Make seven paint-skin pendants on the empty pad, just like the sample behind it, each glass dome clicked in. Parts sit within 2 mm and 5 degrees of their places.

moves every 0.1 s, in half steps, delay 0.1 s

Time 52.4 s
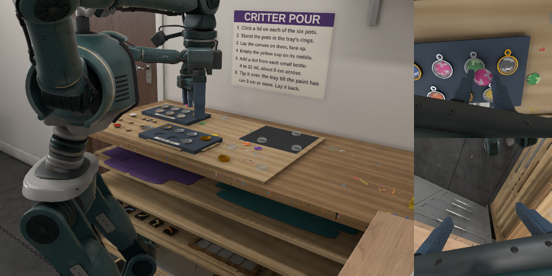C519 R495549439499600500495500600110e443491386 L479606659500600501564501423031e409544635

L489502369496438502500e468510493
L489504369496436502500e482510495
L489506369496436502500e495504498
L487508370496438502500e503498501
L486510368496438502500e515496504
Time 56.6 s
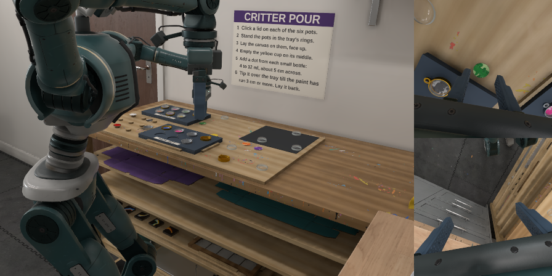C519 R495549439499600500495500600110e443491386 L497612636500600499475499403044e424541636

hold
hold
L498516501
L498532501
L500532500
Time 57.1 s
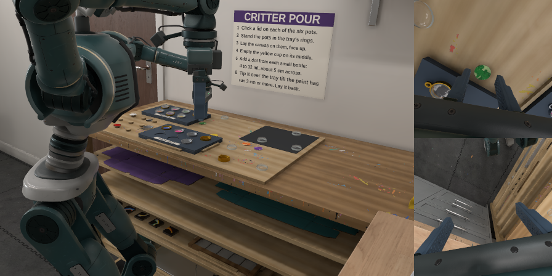C519 R495549439499600500495500600110e443491386 L497614636500600500473500404044e424541636

L500522500
L500510500
L500504500
L500502500
L500502500500500500485
hold
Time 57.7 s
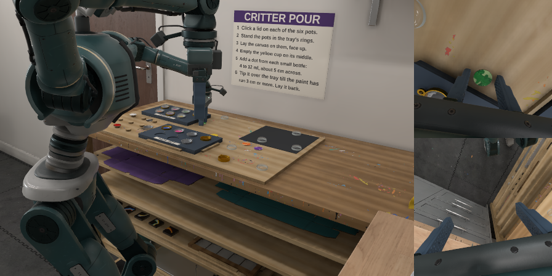C519 R495549439499600500495500600110e443491386 L497619636500600500473500404044e426541636

hold
L499500498
hold
L500500500500500500497
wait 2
L500486500
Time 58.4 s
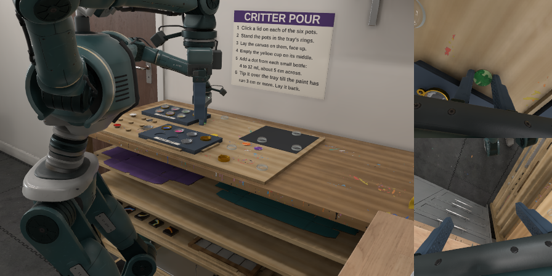C519 R495550439499600500495500600110e443491386 L497619636500600500473500404031e426541636

L499470498500496500500
L496462482500482500500
L492464462500466500500
L487472438500442500500
L482482416499420503500
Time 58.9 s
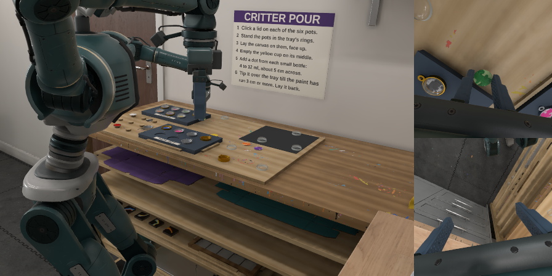C519 R495549439499600500495500600110e443491386 L497612632501600500486500401031e423541636

L481480405499410503500
L481474405500410500500
L481482405500410500500
L479496406498408501500
L481506405498408501500
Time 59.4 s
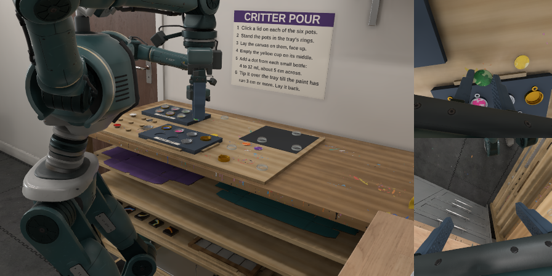C519 R495549439499600500495500600110e443491386 L492606608500600501560500420031e423540636

Re500500500 L481510410500412500500e540488497
L485514428500428500500
L491514451500450500500
L493514475498474501500
L499506492498490501500
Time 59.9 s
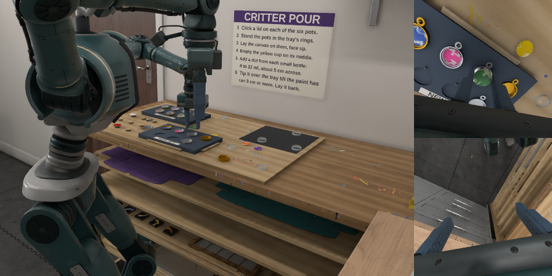C519 R495550439499600500495500600110e443491386 L488609587500600501597500476031e432538635

hold
hold
L498510501
L498518501
L498518501
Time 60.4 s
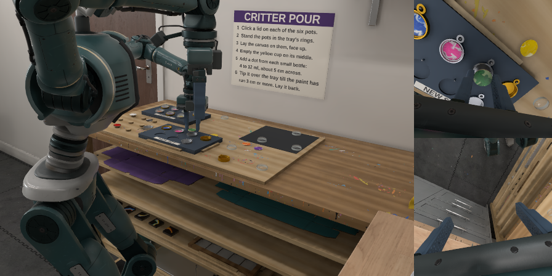C519 R495549439499600500495500600110e443491386 L488610586500600500598500480031e433538635

L500512500
hold
L501502502500500500508
hold
L500500500
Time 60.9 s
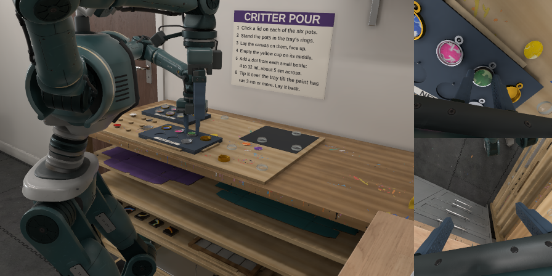C519 R495549439499600500495500600110e443491386 L487613586500600500598500480033e433539635

hold
hold
hold
L500486500
L497472503500500500505
L486470517500496500500
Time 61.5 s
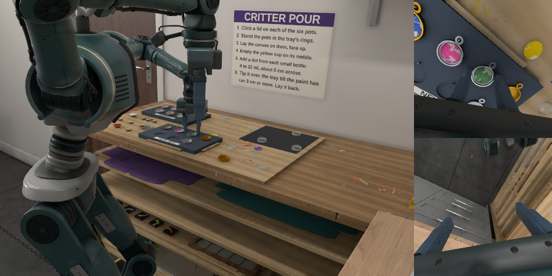C519 R495550439499600500495500600110e443491386 L487612586500600500598500480039e433539635

L470478536500490500500
L449486561500484500500
L432490582500478500500
L424494589500476500500
L424496589500476500500e371538467
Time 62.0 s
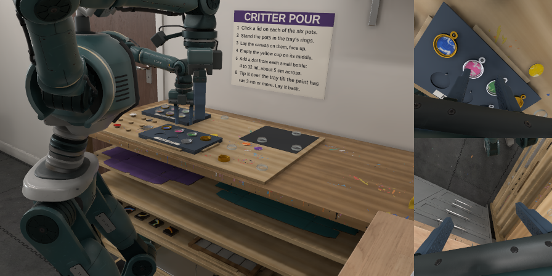C519 R495550439499600500495500600110e443491386 L477606599500600500600500491044e412543635

L425498591500476500500e382534457
L423500592501476502500e397530452
L423502592501474502500
L424506589500474500500
L425520591502476499500e440510455
